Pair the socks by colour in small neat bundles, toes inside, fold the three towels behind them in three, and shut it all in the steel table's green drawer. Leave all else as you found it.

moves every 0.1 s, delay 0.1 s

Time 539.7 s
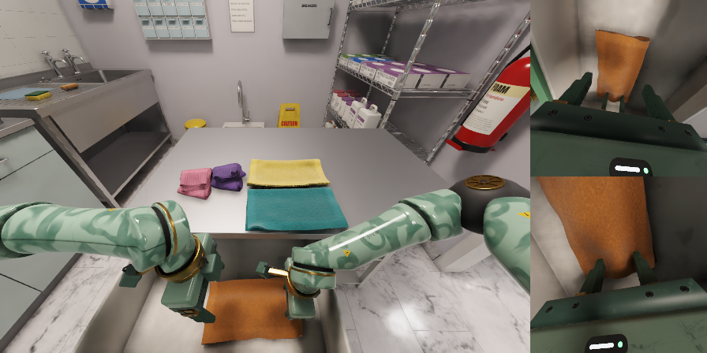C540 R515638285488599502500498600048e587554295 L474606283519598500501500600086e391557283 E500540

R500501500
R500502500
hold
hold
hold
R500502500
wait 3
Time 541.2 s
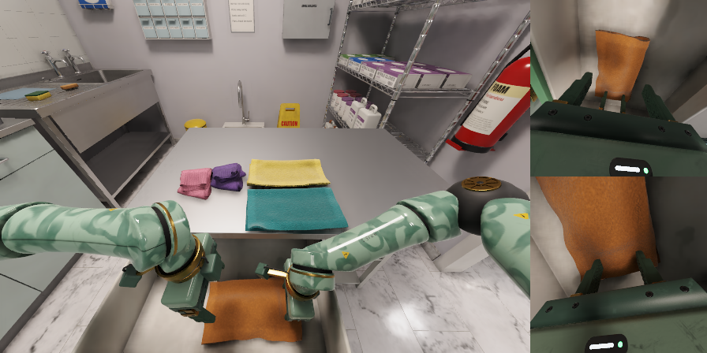C540 R514639285488599502500498600058e586554295 L474606283519598500501500600086e391557283 E500540

R500502497500500500505
hold
R500502498500500500506
hold
R501502498500500500505
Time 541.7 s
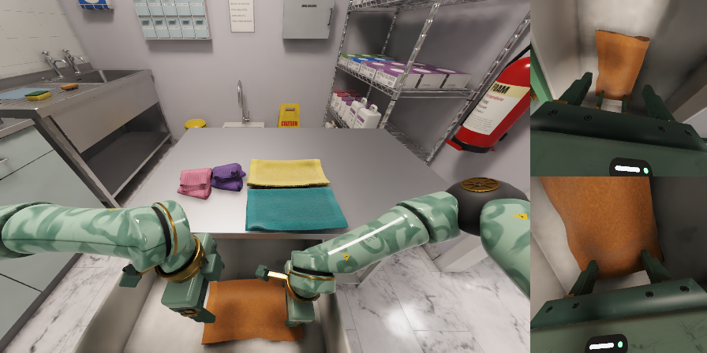C540 R514639284488599502500498600073e586555295 L474606283519598500501500600086e391557283 E500540

R501502497
R500502498
hold
hold
hold
R500490498 L499498500
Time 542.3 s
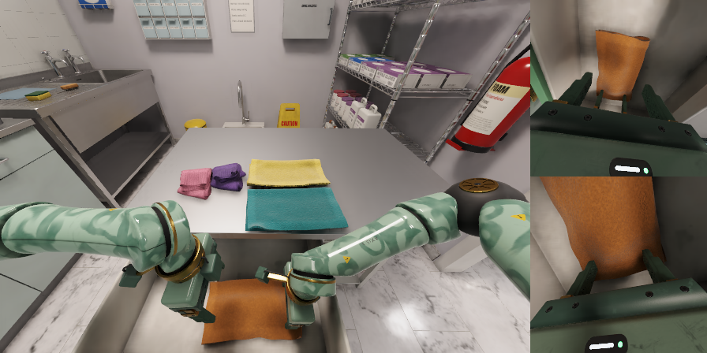C540 R514639284488599502500498600078e586555295 L474606283519598500501500600086e391557283 E500540

R500477499499500500497 L499495500500500500494
R500464500 L500491499501500501500
R501455500500500499495 L500488499501500501493
R502451500 L501484500502500501500
R502452500501500499497 L501480501503500501495
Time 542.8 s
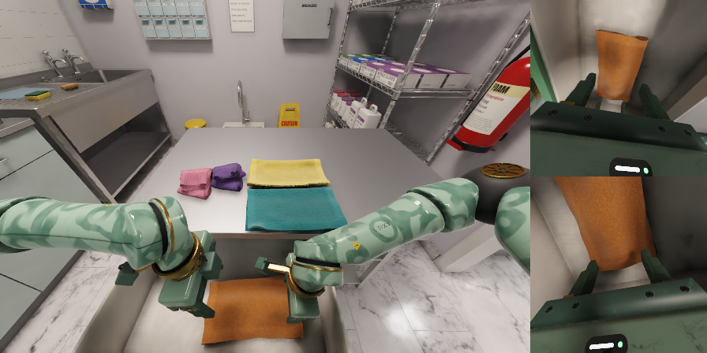C540 R515626284488599502500498600073e588546296 L474603283518598501501499600075e391555284 E500540

R503452500502500499500 L501478501503500501500
R504451501502500499492 L501477501503500501492
R505452502504500499500 L502476503504500501500
R507453504506500499492 L504476505506500502492
R508456505506500499500 L505477506507500502500
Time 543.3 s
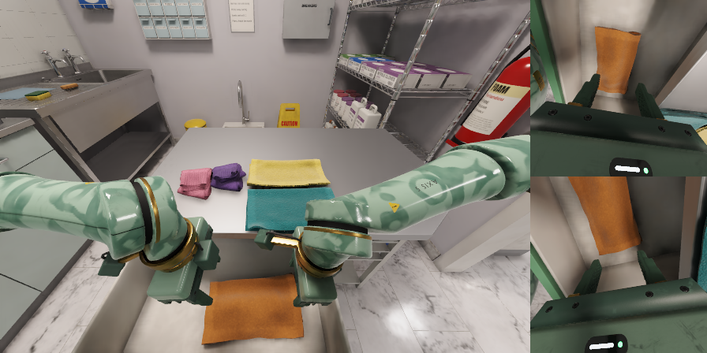C540 R516601284490599506500494600062e592529293 L474591284517598507500493600062e393544287 E500540

R508461506506500499492 L505478507506500502492
R506469505505500499500 L504481507505500501500e508486504
R505476504504500499494 L504485506504500501494
R503487502 L502492503
hold
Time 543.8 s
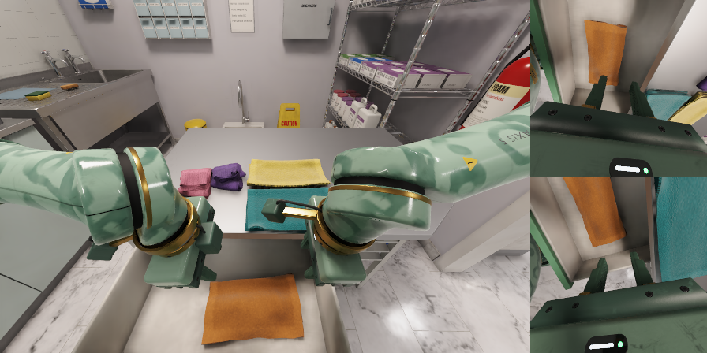C540 R520582287491598516500484599040e596517288 L476581287514598517501483599040e398535290 E500540

hold
hold
B496500500
B484500500
B468501500
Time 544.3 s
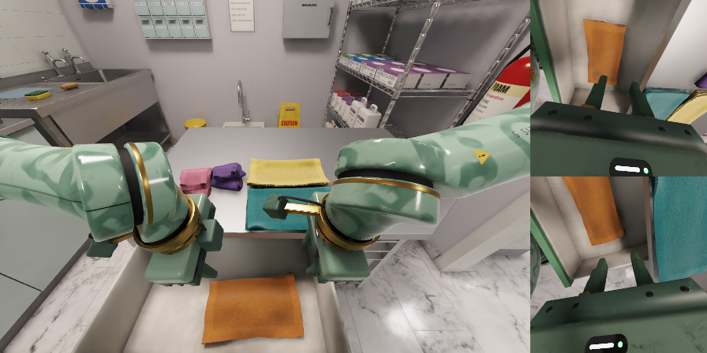C540 R520581287491598516500484599040e596516287 L477581287514598517501483599040e398534290 E500540

B454501500
B446501499
R500499499 B446501499
B452501499
B464501500
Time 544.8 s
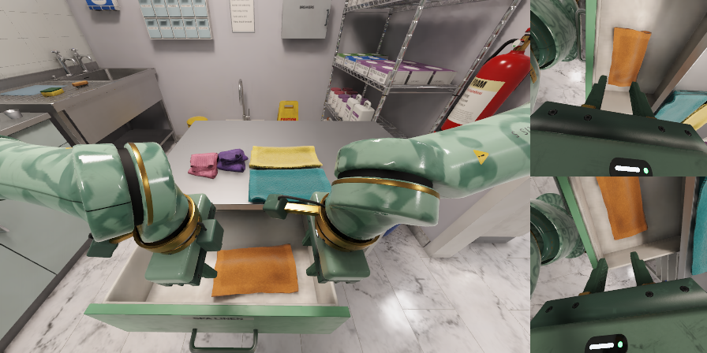C540 R520581288491598517500483599040e596516291 L476580288514598517501483598040e398534293 E500540

B480501500
hold
hold
hold
hold
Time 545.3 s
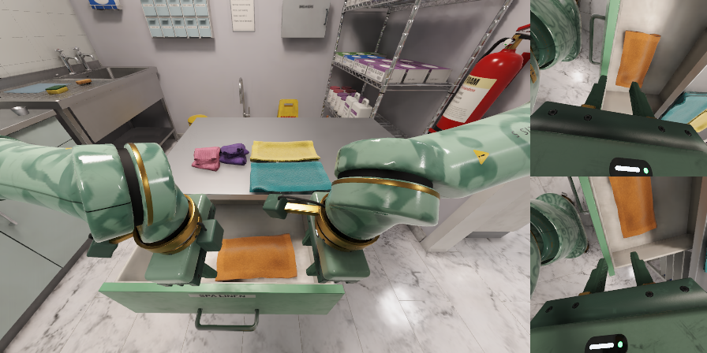C540 R520581287491598516500484599040e596516287 L477581287514598517501483599040e398534289 E500540

hold
hold
R501500502500500500497 L501500502500500500497
R505499511503500500500 L504499511503500500500
R509499524506500500496 L509499524506500501497
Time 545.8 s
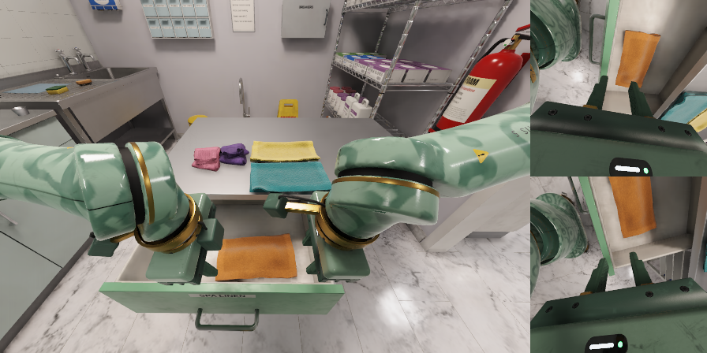C540 R521581288491598517500483599037e596516287 L477580288514598517501482598037e398534290 E500540

R513499537508500500500 L514500537508500501500
R516499546510501499496 L516500545510499501496
R517499549511501499500 L516500549511499500500
R517499549512500499496 L516500549511499500496e517514509
R516499549512500500500 L516500549511500501500e518515509
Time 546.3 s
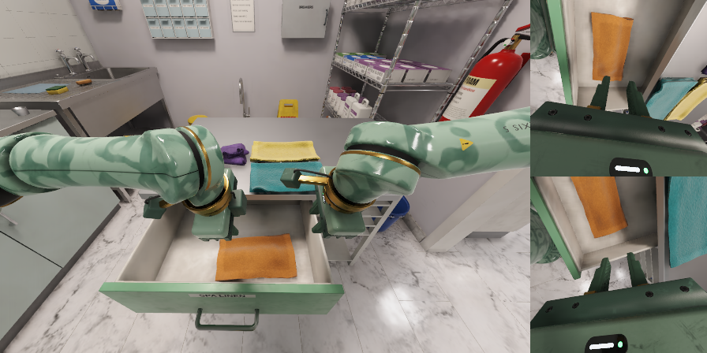C540 R528581309492594532500468595025e603517284 L484580309512594532500467595026e405537294 E500540

R515499549511500500496 L516500549511500501496e518515508
R515499548511501499500 L515500548512499501500
R514500548512501499496 L514500548512499500496
R513504548512500499500 L513503548512500500500
R513508547511500499497 L512507548511500500496
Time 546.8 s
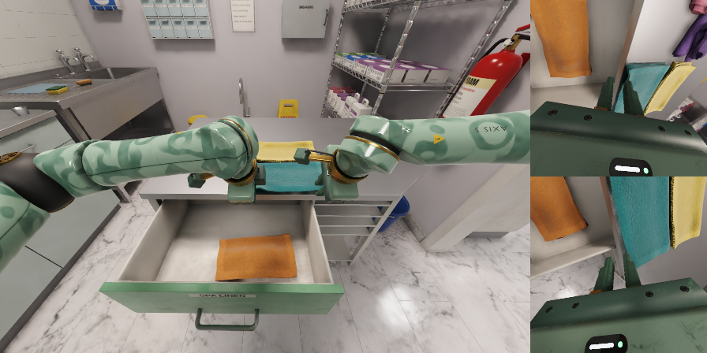C540 R536581335493586550500450587018e606520282 L492581335510586549500450587018e415544298 E500540

R511511543510501499500 L511511543511499501500
R509512538509501500500 L510512538510499501500
R507511531508500500500 L508510530508500500500
R505509523506500500500e497507504 L505508523506500500500
R502504512504500500500 L503504513504500500500
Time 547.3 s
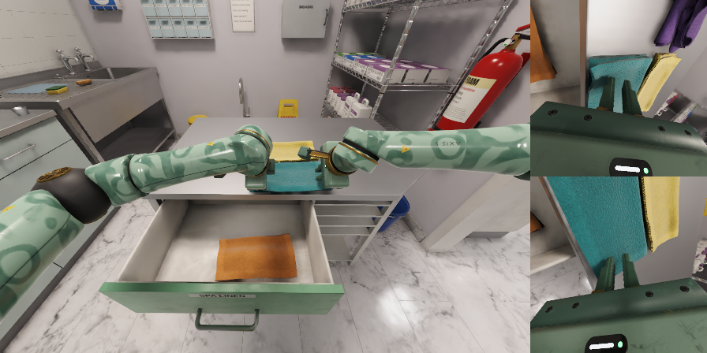C540 R541587355495578562500437578015e605527285 L497586355508578562500438578014e423552299 E500540

R500500503502500500497
R500499499
hold
hold
hold
hold
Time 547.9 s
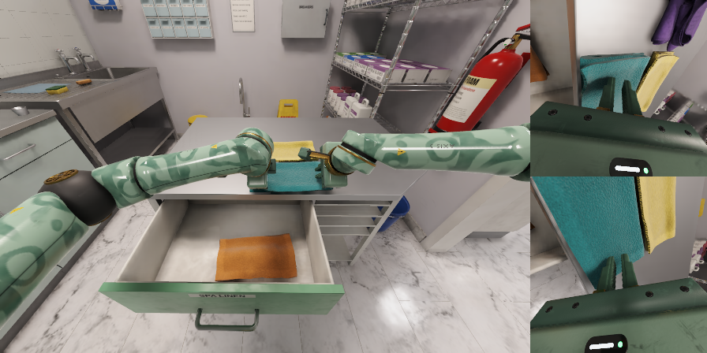C540 R541588357495576564500436577012e605528285 L498587357508576564500436577014e425553299 E500540

hold
hold
R499499499
hold
hold
R500499500
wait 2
R500501501 L500501501
R500503502 L500503502
R500504503 L500504503500500499500
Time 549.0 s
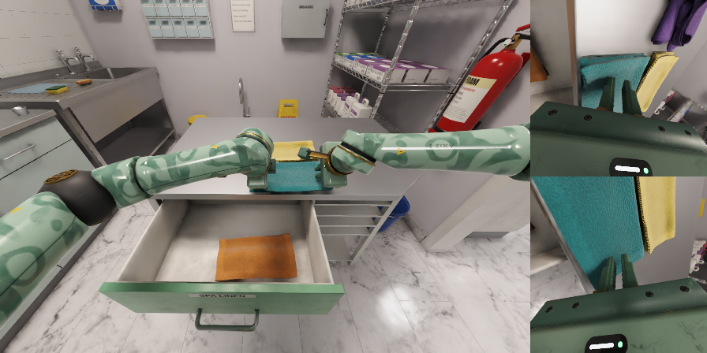C540 R541588357495576564500436577012e605528286 L498587357508576564500436577014e425553299 E500540

R500504503 L500503502
hold
L500500500
hold
hold
R500500500 L500500500
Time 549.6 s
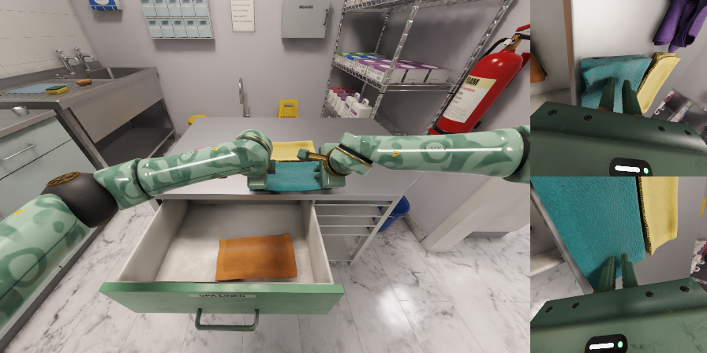C540 R541590358495576564500436577011e604529286 L498588358509576564500436577014e425554299 E500540

R500501500
R500501501 L500501500
R500501501
R500502501
R500502501 L500500501
R500502501
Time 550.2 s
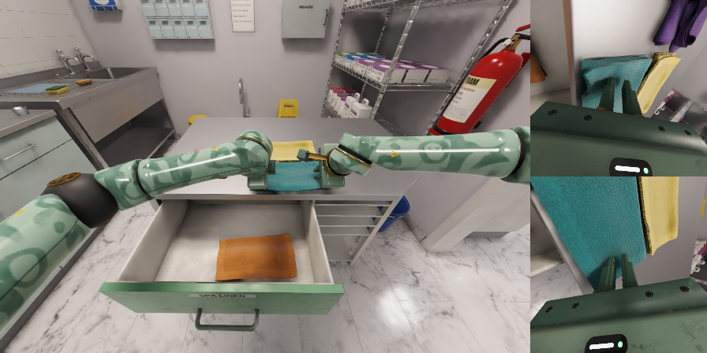C540 R541590359495576564500436576011e604529287 L498589358509576564500436577013e425555299 E500540

hold
R500501501 L500501500
hold
hold
hold
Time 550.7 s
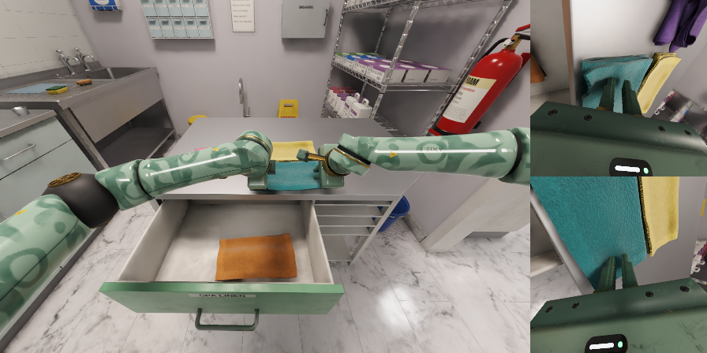C540 R541591359495576564500436576011e603530287 L498589359509576564500436577013e425555299 E500540

R500501498 L500500499
R500501496 L500500497
R500502494 L500501494
R500503492 L500502492
R500504491 L500503492
R500504490 L500503492
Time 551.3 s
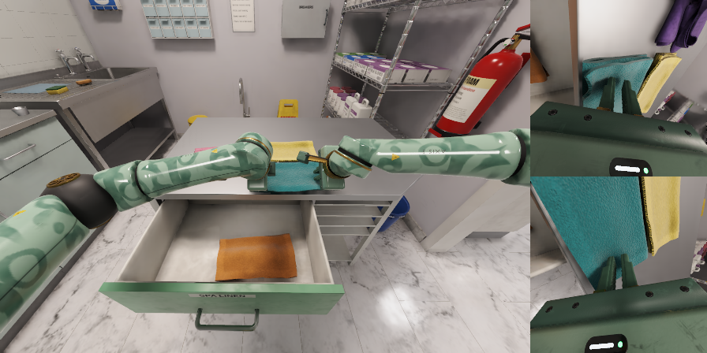C540 R541591358495576565500435576011e604530286 L498589357509576564500436576013e424555299 E500540

R500505490 L501504492
R500506491 L501504492
R500507490 L501505491
R501507489 L500505491
R501508490 L500506492
